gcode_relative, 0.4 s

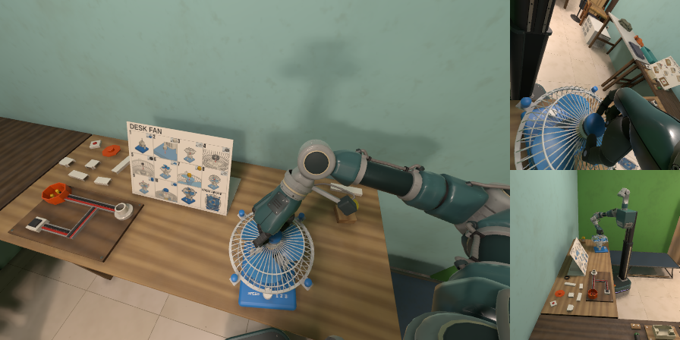R 327 -101 236, -1 1 -100, -44 90 1, 21, tips 17 22 107, 17 71 108, 6 45 62, -10 43 56, -22 41 51. Base. Camera 129 -19 723, 65 -12 -75, -19 -98 0

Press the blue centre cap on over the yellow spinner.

G91 G1 X0.4 Y0.8 Z-4.7 A0.0 B0.0 C0.0 S6.3
